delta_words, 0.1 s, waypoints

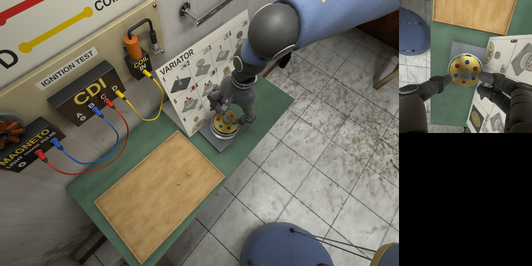R 125 610 334, -1 100 1, -78 -1 62, 52, tips 0 -40 173, 15 35 165, -15 35 165. Base. Camera 750, 3 92 39, 100 -4 0

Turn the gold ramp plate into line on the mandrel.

R down 6 tipnear 1 ccw 1 close 4t500502488i500499495m500498495 B500500501
